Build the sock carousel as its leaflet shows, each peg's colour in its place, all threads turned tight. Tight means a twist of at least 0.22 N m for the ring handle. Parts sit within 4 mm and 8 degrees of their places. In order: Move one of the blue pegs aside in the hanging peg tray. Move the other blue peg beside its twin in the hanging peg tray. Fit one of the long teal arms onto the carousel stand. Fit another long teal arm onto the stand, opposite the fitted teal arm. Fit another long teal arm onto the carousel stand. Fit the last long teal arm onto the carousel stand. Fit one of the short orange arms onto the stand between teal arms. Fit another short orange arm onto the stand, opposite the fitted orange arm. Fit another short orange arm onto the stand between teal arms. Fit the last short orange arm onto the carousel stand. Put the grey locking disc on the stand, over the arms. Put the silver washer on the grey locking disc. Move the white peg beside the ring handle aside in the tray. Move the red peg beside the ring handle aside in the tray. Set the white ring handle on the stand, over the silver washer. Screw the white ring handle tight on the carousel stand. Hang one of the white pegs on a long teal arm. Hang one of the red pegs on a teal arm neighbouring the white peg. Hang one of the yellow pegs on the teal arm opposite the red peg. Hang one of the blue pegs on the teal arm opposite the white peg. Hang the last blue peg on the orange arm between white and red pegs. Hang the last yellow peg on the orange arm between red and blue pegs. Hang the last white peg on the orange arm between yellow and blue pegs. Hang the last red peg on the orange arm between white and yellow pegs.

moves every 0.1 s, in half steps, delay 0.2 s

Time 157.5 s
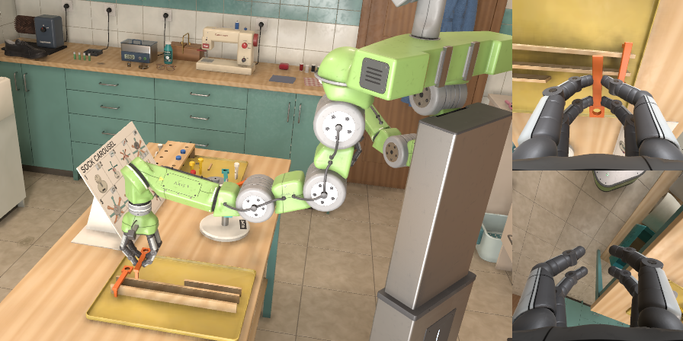C525 R590689679500600500410500457034t518475646i518525646m482525646r482476647e621647612 L438711554500600499400500506007t518511645i518488646m482488646r482511645e514653539

L552456598500468498500
L550456596500468498500
L546454600502466498500
L544456600502466498500e502470540
L540454604500468498500e496468546
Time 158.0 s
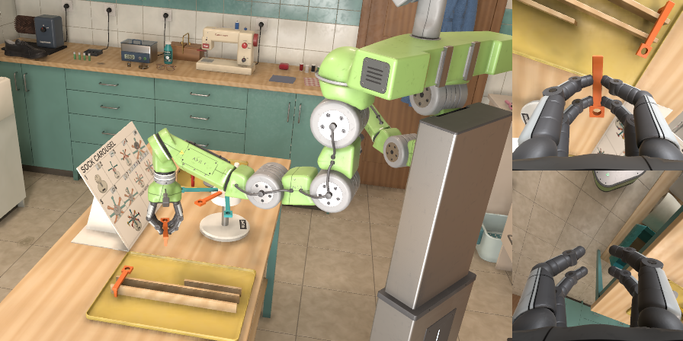C525 R590689679500600500410500457034t518475646i518525646m482525646r482476647e621647612 L451700579500600499403500477007t518511645i518488646m482488646r482511645e519647547

L538458602500468498500
L534462604500468498500
L534468606500470498500
L534476610502472500500
L536486610502472500500
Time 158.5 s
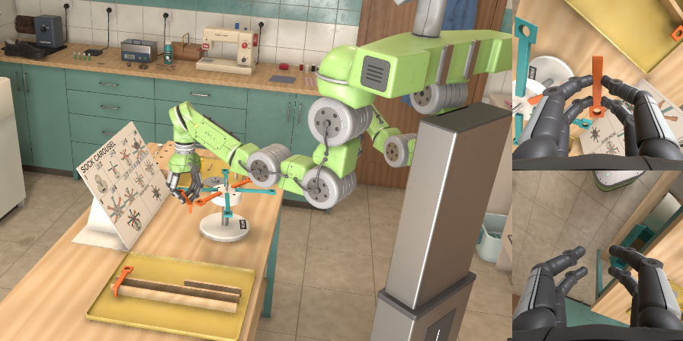C525 R590689679500600500410500457034t518475646i518525646m482525646r482476647e621647612 L460690607501600498414500449007t518511645i518488646m482488646r482511645e518637561

L538494608502472500500
L538498606502474500500
L536502592500478500500
L530506574502482500500
L520510546502488500500e500498532
